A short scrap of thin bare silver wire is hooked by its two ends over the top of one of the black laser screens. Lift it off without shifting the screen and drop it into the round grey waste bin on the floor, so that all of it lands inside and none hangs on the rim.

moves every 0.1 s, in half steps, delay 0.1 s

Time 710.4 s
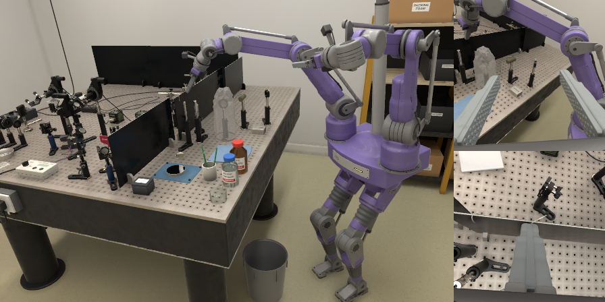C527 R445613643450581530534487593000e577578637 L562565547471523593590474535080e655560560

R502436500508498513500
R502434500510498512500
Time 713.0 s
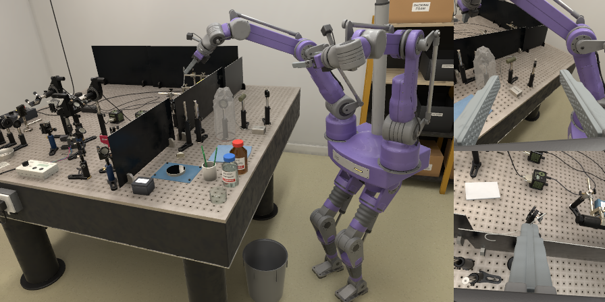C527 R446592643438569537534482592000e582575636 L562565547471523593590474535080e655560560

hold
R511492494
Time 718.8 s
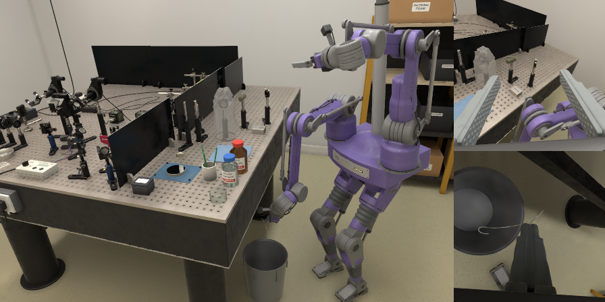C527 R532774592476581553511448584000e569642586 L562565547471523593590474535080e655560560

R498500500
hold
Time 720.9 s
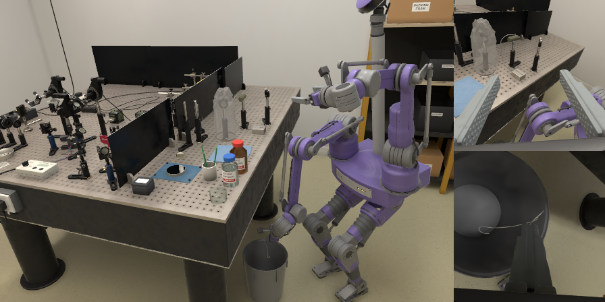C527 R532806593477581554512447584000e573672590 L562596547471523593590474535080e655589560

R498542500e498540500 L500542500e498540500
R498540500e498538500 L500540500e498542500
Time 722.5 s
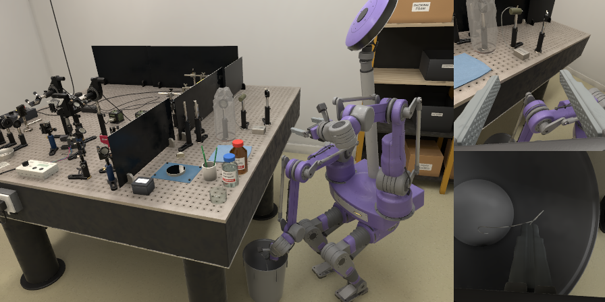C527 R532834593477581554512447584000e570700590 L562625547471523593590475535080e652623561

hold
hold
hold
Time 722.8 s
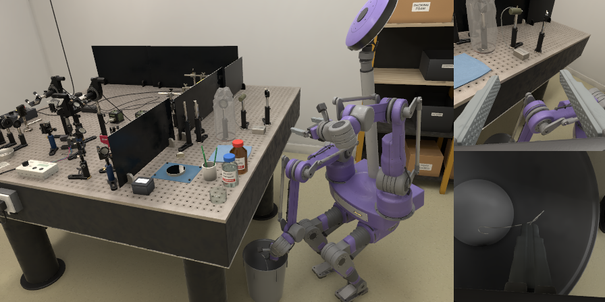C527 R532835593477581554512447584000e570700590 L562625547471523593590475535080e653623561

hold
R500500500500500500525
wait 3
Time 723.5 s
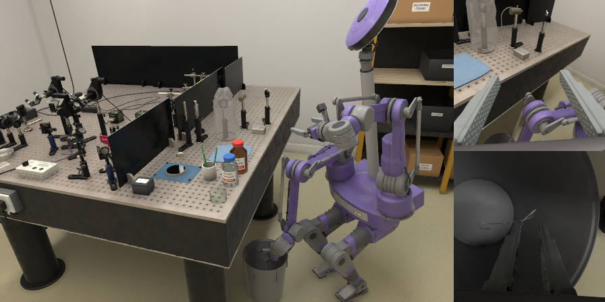C527 R532834593477581554512447584025e570700590 L562625547471523593590475535080e653623561

hold
hold
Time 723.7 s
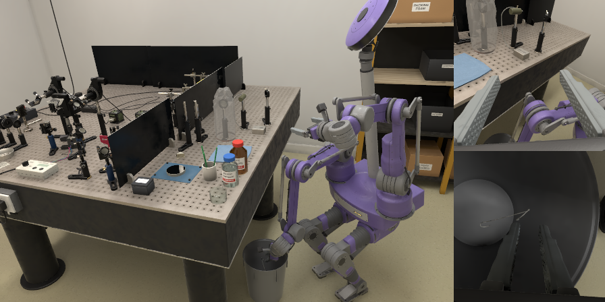C527 R532835593477581554512447584025e570700590 L562625547471523593590475535080e653623561

R500498500500500500515
R500488500
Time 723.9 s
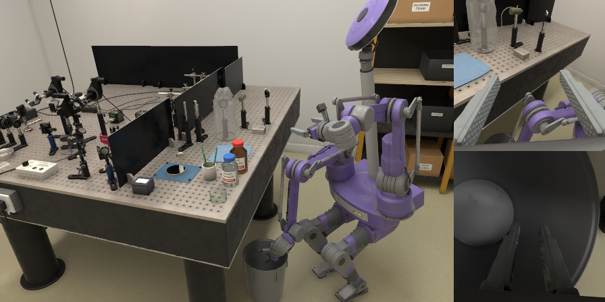C527 R532835593477581554512447584025e570700590 L562625547471523593590475535080e653623561

R500470500
R500450500
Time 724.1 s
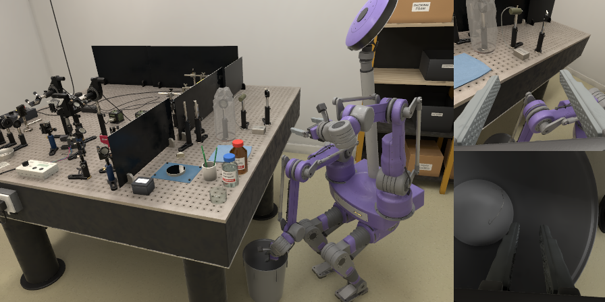C527 R532833593477581554512447584033e570699590 L562625547471523593590474535080e653623561

R500432500
R502416500
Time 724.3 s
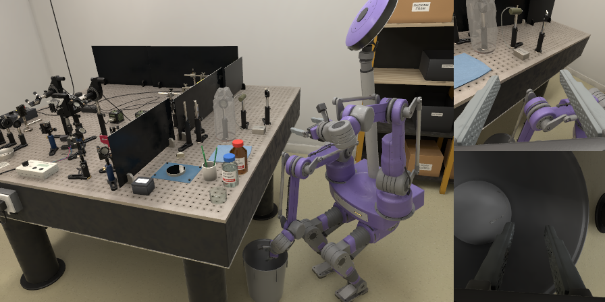C527 R532828593477581554512447584040e570694590 L562625547471523593590474535080e653623561

R502412500
R500420500
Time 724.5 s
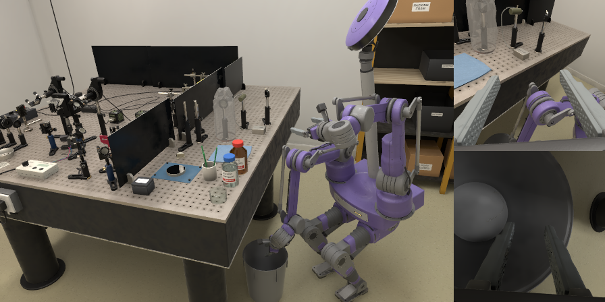C527 R532819593477581554512448584040e571686592 L562625547471523593590474535080e653623561

R500434500
R500454500
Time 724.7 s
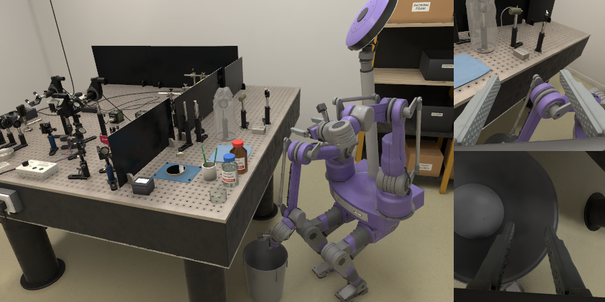C527 R532811593477581554512448584040e573677594 L562625547471523593590475535080e653623561

R500472500
hold
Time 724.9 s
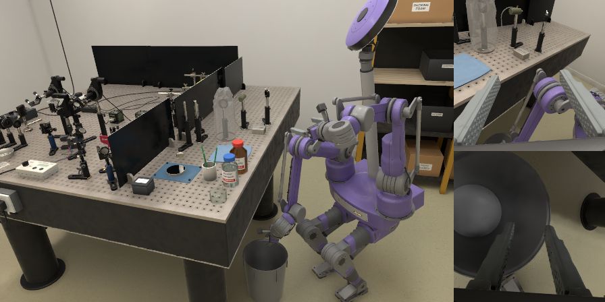C527 R532805593477581554512448584040e574672595 L562625547471523593590475535080e653623561

hold
hold
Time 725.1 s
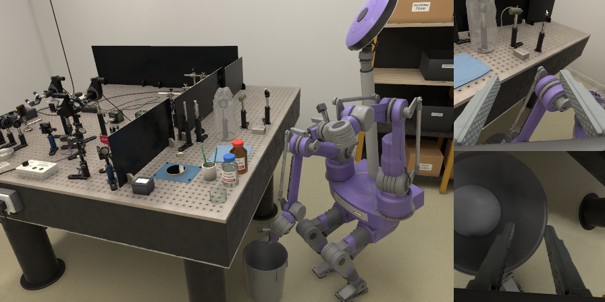C527 R532804593477581554512448584040e574671595 L562625547471523593590475535080e653623561

hold
hold
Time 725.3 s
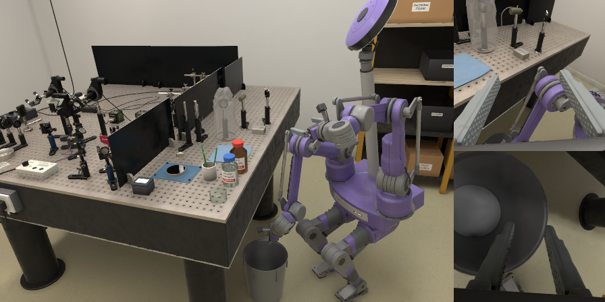C527 R532804593477581554512447584040e574671595 L562625547471523593590475535080e653623561

hold
hold
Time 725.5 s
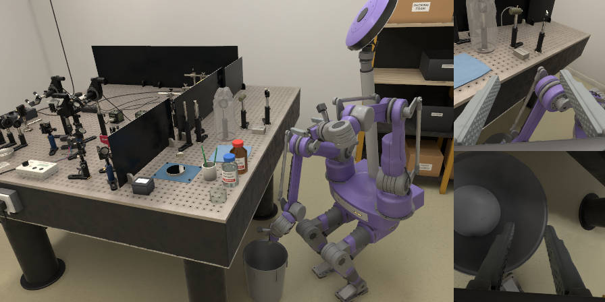C527 R532804593477581554512447584040e574671595 L562625547471523593590475535080e653623561

hold
hold
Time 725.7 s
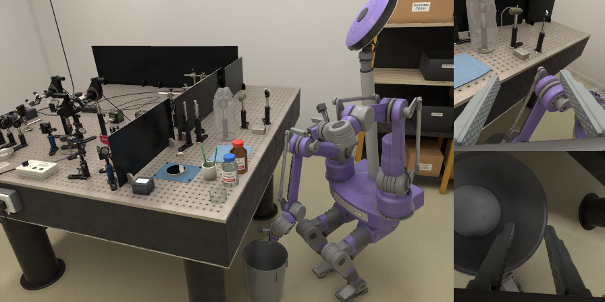C527 R532804593477581554512447584040e574671595 L562625547471523593590475535080e653623561

hold
hold
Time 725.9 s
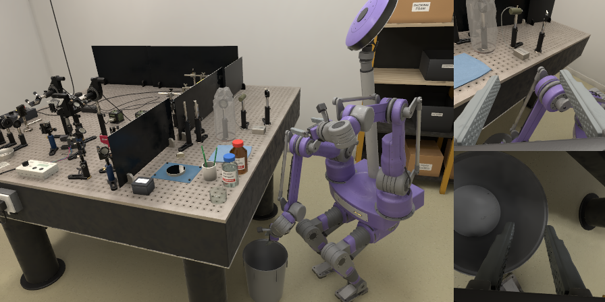C527 R532804593477581554512447584040e574671595 L562625547471523593590475535080e653623561

done
